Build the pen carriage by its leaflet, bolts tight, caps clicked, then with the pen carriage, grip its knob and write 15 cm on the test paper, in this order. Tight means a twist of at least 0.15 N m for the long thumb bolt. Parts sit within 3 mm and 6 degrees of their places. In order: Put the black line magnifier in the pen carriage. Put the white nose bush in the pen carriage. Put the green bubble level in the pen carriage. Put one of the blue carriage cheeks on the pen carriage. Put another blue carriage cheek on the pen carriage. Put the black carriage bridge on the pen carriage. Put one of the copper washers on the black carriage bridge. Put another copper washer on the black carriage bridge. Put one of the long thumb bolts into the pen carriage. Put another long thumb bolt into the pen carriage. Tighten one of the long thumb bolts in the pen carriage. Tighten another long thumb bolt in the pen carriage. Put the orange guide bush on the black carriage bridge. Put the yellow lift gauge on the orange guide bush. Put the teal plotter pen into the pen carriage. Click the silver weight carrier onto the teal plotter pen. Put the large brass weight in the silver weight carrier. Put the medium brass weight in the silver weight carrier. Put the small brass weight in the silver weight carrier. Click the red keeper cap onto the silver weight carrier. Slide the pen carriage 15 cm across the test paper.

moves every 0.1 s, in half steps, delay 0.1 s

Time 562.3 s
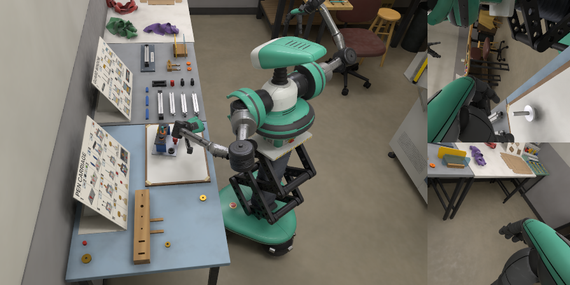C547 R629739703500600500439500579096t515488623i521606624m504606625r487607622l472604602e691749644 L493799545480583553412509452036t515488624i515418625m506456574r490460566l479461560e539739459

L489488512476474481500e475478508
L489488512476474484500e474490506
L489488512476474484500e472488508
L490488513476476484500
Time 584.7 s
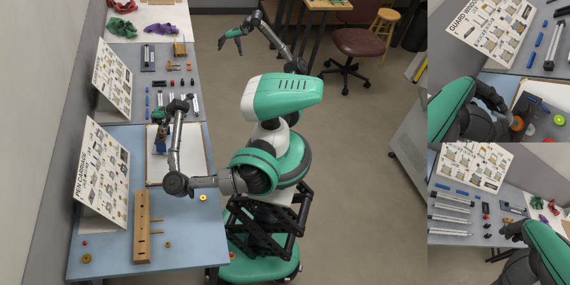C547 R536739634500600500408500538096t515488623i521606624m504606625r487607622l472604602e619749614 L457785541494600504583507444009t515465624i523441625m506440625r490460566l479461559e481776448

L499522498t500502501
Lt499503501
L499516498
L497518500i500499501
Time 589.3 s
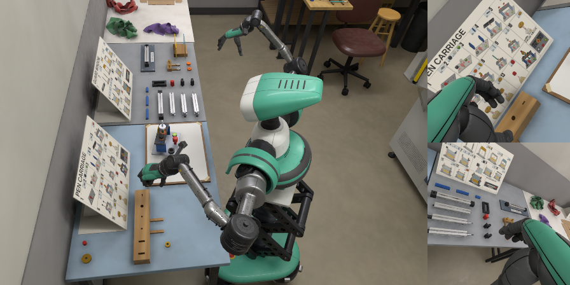C547 R536740634500600500408500538096t515488623i521606624m504606625r487607622l472604602e619749614 L456778448498600501596503472045t515483624i524423625m506423625r490460566l478461559e533734374

L437530407499490498500
L432532411499490498500
L426532416498490501500
L421532423498490501500
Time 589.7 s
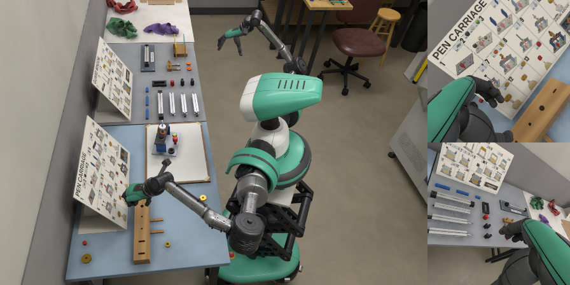C547 R536739634500600500408500538096t515488623i521606624m504606625r487607622l472604602e619749614 L442785428498600501598502479046t514484624i524423625m506422625r490460566l478461559e537732374

L418534428500490500500
L416534429500490500500t501501500i500499500m500499500
L415534431497490500500
L413534432497490500500t500501500
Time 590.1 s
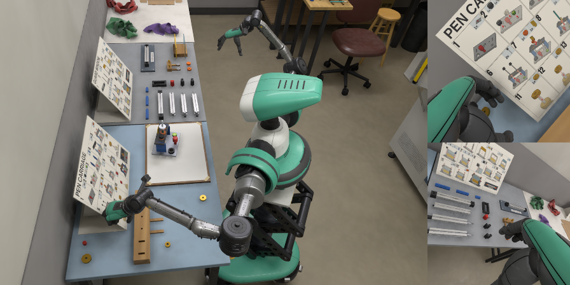C547 R536739634500600500408500538096t515488623i521606624m504606625r487607622l472604602e619749614 L427791415499600501599501484047t515484624i524422625m506422625r490460566l478461559e530737374

L413532432498490501500
L412534430498490501500
L415538433498490501500
L419548438497490500500
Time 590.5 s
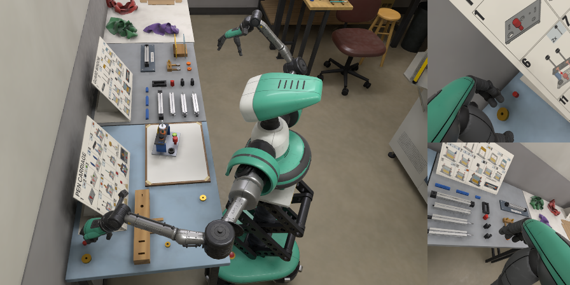C547 R536739634500600500408500538096t515488623i521606624m504606625r487607622l472604602e619749614 L410797400500600501600501491048t515485624i524422625m506421625r490460566l478461559e519748377

L436558449497490500500
L457570468500492500500
L477564485498494501500
L492550496498496501500
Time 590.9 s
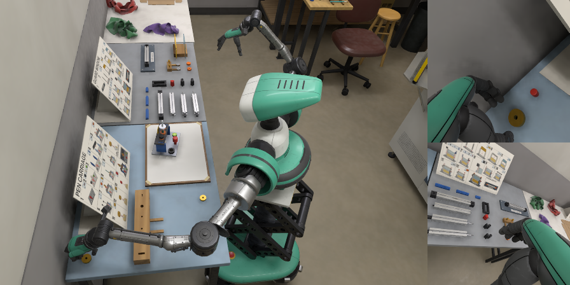C547 R536739634500600500408500538096t515488623i521606624m504606625r487607622l472604602e619749614 L399811390500600500600500497048t515485624i524422625m506421625r490460566l478461559e507762384

L498528501
hold
hold
hold
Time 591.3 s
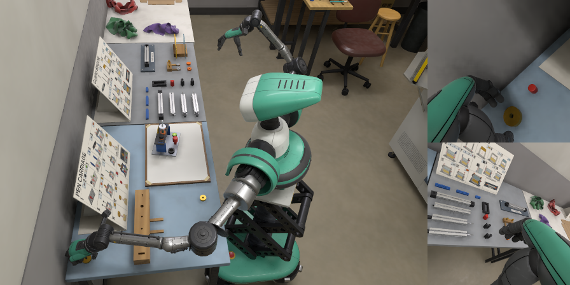C547 R536739634500600500408500538096t515488623i521606624m504606625r487607622l472604602e619749614 L398815391500600500600500498048t515485624i524422625m506421625r490460566l478461559e507763385

hold
L500508503
L497516505
L496524508
L496524508
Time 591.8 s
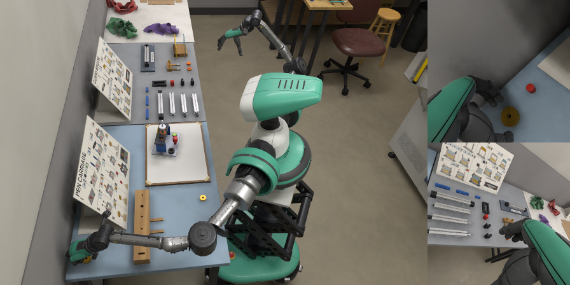C547 R536739634500600500408500538096t515488623i521606624m504606625r487607622l472604602e619749614 L398817391500600500600500498048t515485624i524422625m506421625r490460566l478461559e506764385

L500524506
L500518500
L500510500
L500504500
